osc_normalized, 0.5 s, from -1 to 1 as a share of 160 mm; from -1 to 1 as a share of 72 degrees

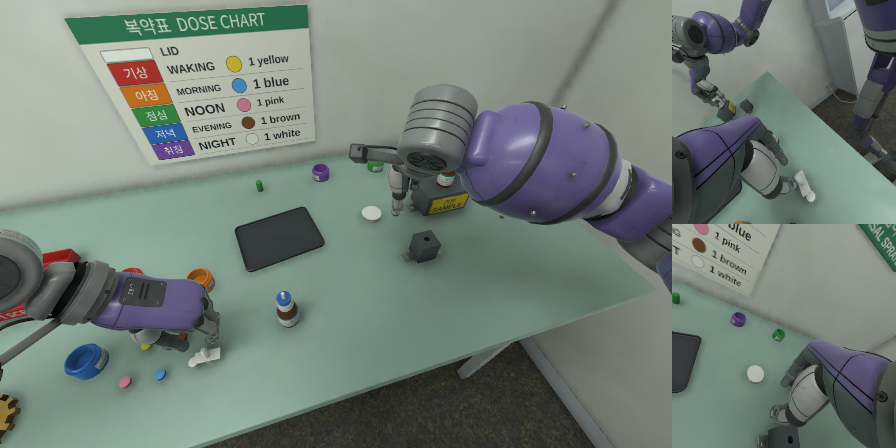R 493 -232 975, 0 -1 -100, 91 -42 0, 17, tips 15 24 125, 15 69 126, 7 43 74, -10 41 66. L 354 128 921, 0 0 -100, 4 100 0, 10, tips 15 -29 125, 16 -64 125, 6 -44 74, -10 -40 66. Base. Head -16 47. Camera 160 -22 1320, 65 -19 -73, -28 -96 0

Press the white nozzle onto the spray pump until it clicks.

[0.000, 0.000, 0.000, 0.000, 0.000, 0.000, 0.64, 0.000, 0.000, 0.000, 0.000, 0.000, 0.000, 0.000, 0.000, 0.000, 0.000, 0.000, 0.000, 0.000, 0.005, -0.182, 0.000, 0.000, 0.000, 0.79, 0.000, 0.000, 0.000, 0.000, 0.000, 0.000, 0.000, 0.000, 0.000, 0.000, 0.000, 0.000, 0.000, 0.000, 0.000, 0.000, 0.000]
